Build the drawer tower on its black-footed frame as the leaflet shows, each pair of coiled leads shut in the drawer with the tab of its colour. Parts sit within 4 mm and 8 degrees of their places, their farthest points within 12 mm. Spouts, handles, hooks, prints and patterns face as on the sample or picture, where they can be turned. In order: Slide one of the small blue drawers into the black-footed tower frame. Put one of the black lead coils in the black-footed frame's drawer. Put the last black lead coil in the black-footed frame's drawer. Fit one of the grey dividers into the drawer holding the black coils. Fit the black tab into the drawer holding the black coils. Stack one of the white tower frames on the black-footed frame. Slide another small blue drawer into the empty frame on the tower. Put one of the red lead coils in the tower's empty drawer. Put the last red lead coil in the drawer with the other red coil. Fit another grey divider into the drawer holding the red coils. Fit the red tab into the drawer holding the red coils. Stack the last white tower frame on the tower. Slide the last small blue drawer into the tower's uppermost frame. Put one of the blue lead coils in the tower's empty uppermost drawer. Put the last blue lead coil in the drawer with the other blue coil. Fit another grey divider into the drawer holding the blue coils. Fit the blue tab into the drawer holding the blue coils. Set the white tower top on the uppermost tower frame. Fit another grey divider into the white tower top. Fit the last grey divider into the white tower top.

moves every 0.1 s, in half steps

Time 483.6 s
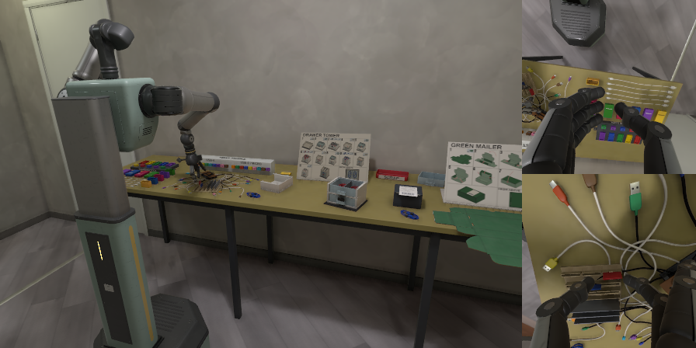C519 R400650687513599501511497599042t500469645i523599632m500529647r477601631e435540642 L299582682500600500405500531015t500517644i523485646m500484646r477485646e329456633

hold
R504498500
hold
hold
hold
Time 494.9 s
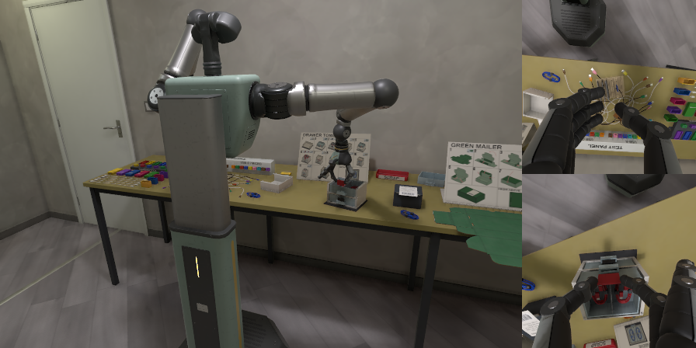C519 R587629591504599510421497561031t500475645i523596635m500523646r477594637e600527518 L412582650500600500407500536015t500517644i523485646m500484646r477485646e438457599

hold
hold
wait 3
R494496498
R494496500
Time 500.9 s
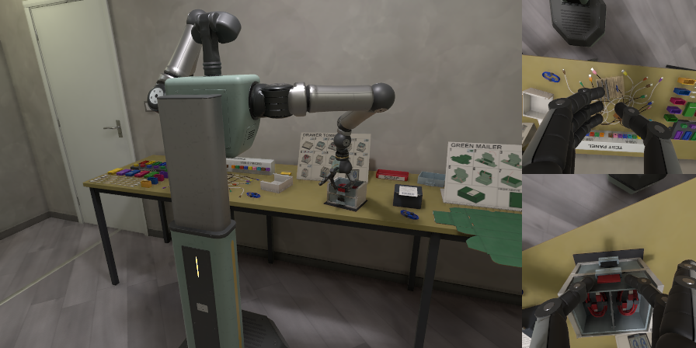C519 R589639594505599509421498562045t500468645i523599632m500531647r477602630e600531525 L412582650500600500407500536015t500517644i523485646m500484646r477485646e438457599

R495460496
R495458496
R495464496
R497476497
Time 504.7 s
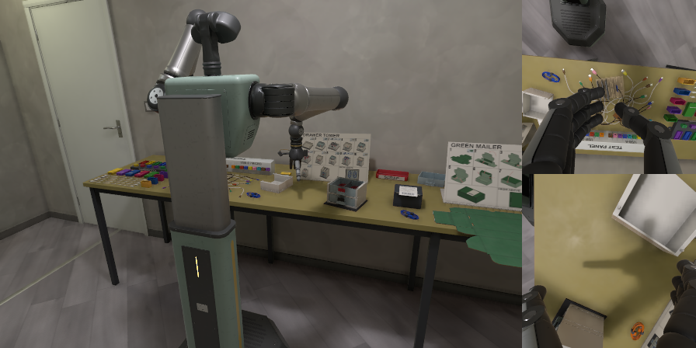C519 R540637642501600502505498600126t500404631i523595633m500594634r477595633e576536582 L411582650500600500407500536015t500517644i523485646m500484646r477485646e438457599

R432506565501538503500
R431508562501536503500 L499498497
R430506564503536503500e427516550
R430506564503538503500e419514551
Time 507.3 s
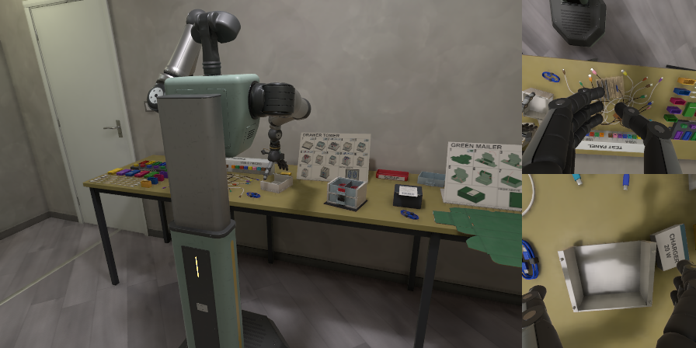C519 R514647670497600505559498581126t500404631i523595633m500595633r477595633e541549602 L411582650500600500407500536015t500517644i523485646m500484646r477485646e438456599

R502536496
R499528497
R498520499
hold
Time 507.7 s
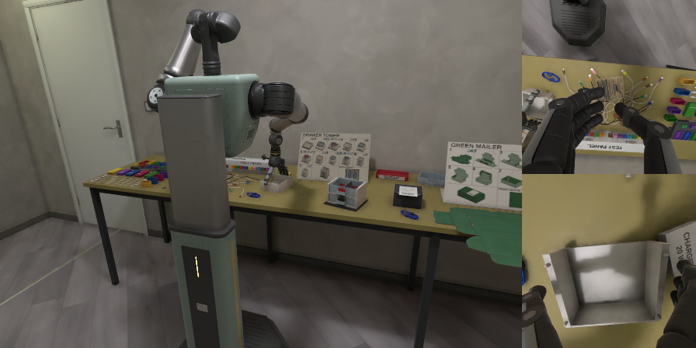C519 R514653670497600505559498581126t500404631i523595633m500595633r477595633e538552602 L411582650500600500407500536015t500517644i523485646m500484646r477485646e438456599

hold
R502498496
hold
hold
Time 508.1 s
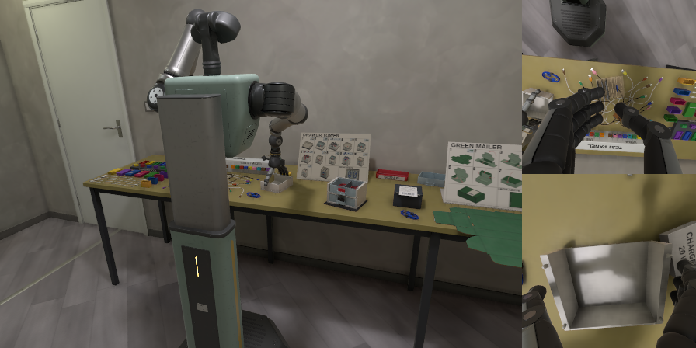C519 R514654670497600505559498581126t500404631i523595633m500595633r477595633e538553602 L411582650500600500407500536015t500517644i523485646m500484646r477485646e438456599

hold
Rt500504503i500496502m500496502r500496502
Rt500507506i500493505m500493505r500493505
Rt500510508i500490507m500490507r500490507
Rt500512509i500489508m500489508r500489508
Rt500513508i500488507m500488508r500488508
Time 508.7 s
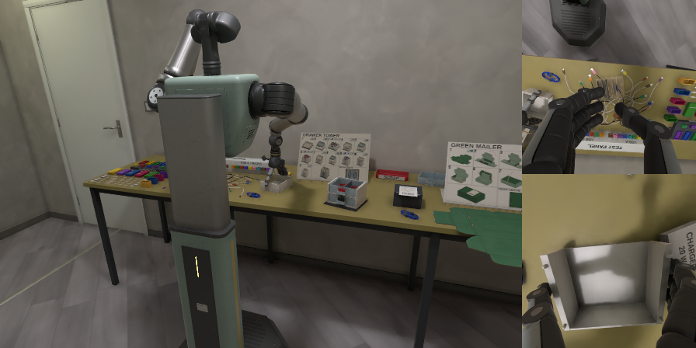C519 R514654670497600505559498581126t500412637i523586640m500586640r477586639e538553602 L411582650500600500407500536015t500517644i523485646m500484646r477485646e438456599

Rt500505503i500498501m500498501r500498501
Rt500515507i500494502m500494502r500493502
Rt500527510i500489504m500488504r500488504
R501490498t500531511i500486506m500485506r500485506
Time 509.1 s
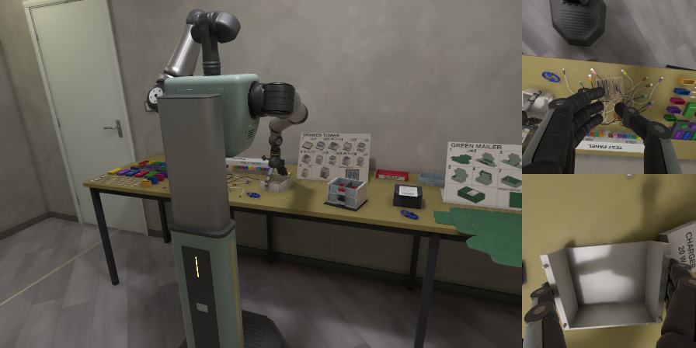C519 R514654670497600505559498581126t500415639i523584640m500584640r477584640e538553602 L411582650500600500407500536015t500517644i523485646m500484646r477485646e438456599

R501472498i500485506m500485506r500485506
R502452494r500484507e521470502
R508442490i500484507e528462501
R517444485500494500500t500527510
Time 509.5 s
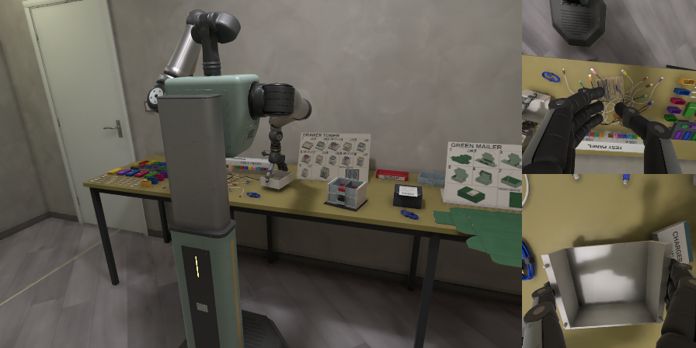C519 R515646669497600505559498581126t500416640i523584640m500584640r477584640e543547602 L411582650500600500407500536015t500517644i523485646m500484646r477485646e438457599

R527458476500484500500
R542468465500474500500
R559470455500466500500
R569470448500464500500
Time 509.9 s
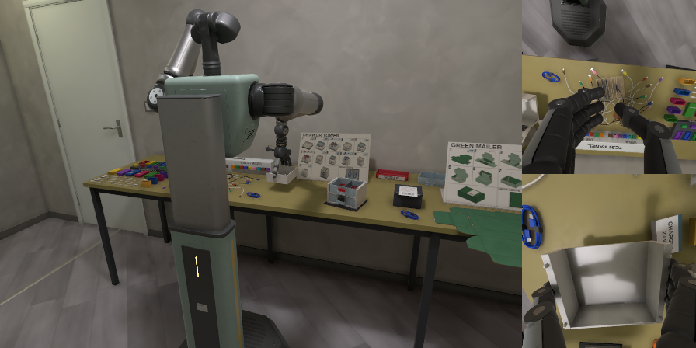C519 R524638663496600505543497590126t500416640i523584641m500584640r477584640e556542597 L411582650500600500407500536015t500517644i523485646m500484646r477485646e438457599

R572470445500464500500
R572470445498464499500e563468457
R570468446498464499500e557464456
R570468446498462499500
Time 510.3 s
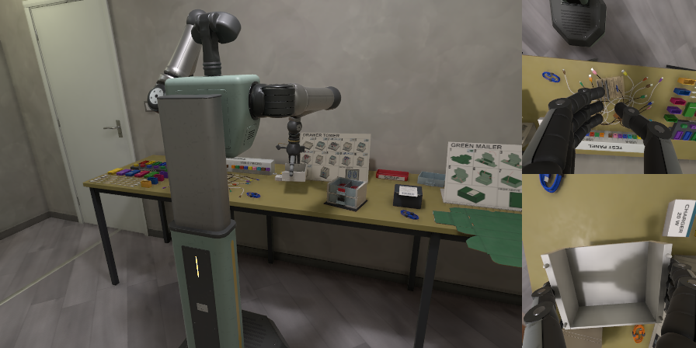C519 R540632651496600504517497599126t500416639i523584641m500584640r477584640e572535586 L412582650500600500407500536015t500517644i523485646m500484646r477485646e438457599

R569470448498464499500
R571470447500464500500
R570470446500464500500
R570470446498464499500t500526509m500484506r500483507
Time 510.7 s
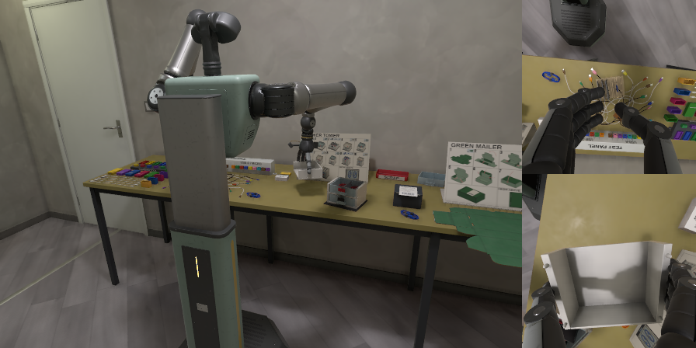C519 R555626640495600502489497599126t500416639i523584641m500584640r477584640e583530573 L412582650500600500407500536015t500517644i523485646m500484646r477485646e438457599

R566470449498464499500
R563474452500464500500e528472453
R557478456500464500500e520476461
R559484457499464497500
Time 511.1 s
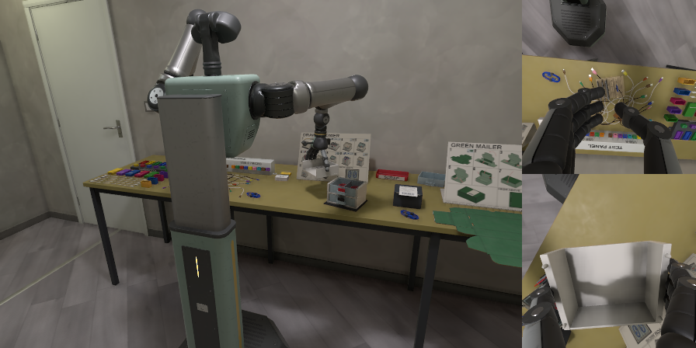C519 R569621630495600501462497593126t500415639i523583641m500583640r477583640e590524562 L412582650500600500407500536015t500517644i523485646m500484646r477485646e438457599

R570490446499464497500
R576498441500466500500
R579504439500466500500
R575508444500466500500
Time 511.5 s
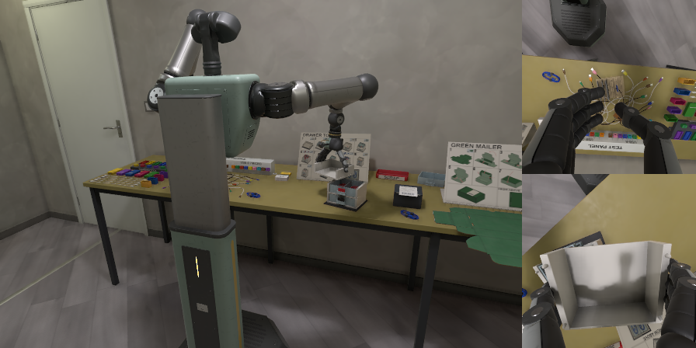C519 R585621618495600499439498579126t500415639i523583641m500583640r477583640e595524550 L412582650500600500407500536015t500517644i523485646m500484646r477485646e438456599

R570510446499466497500
R555510456499470497500e507496473
R542506467501476498500
R525500482500486500500
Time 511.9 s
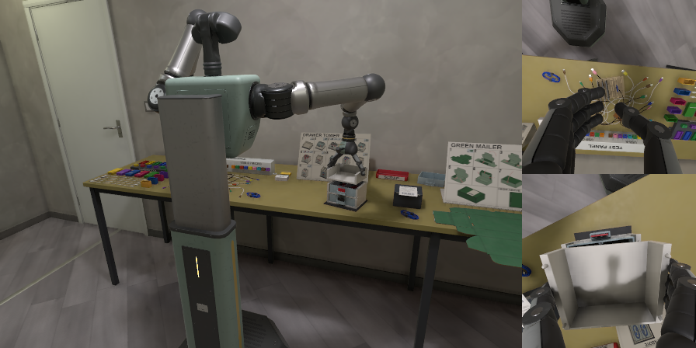C519 R598623608496600498423498564126t500415639i523583641m500583641r477583640e597523541 L412582650500600500407500536015t500517644i523485646m500484646r477485646e438457599

R508498490
hold
R496498498501500498500
hold
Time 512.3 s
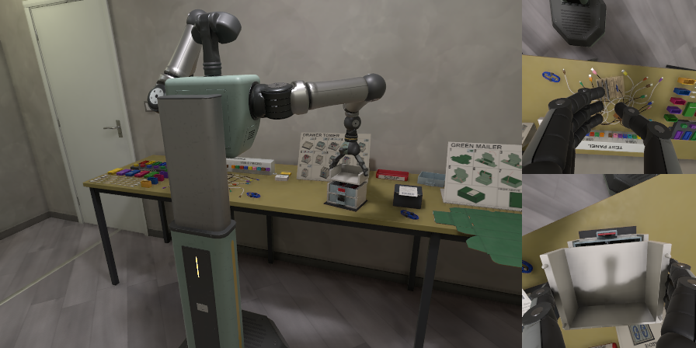C519 R600624607496600498422498562126t500415639i523583641m500583641r477583640e598524541 L412582650500600500407500536015t500517644i523485646m500484646r477485646e438457599

hold
hold
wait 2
R493496501
hold
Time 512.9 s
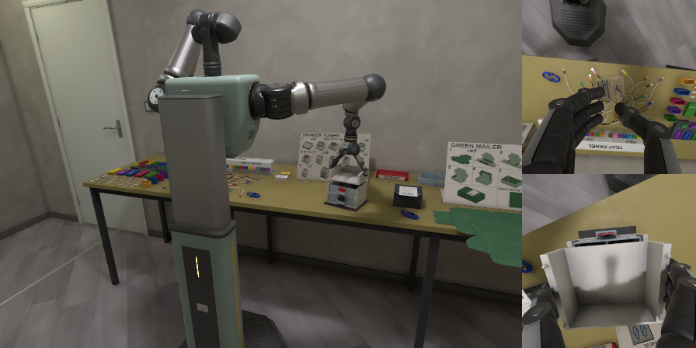C519 R599624608497600498422498562126t500415639i523583641m500583641r477583640e598524541 L412582650500600500407500536015t500517644i523485646m500484646r477485646e438457599

hold
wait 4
R495500496
R492506492502500501500
R490508492
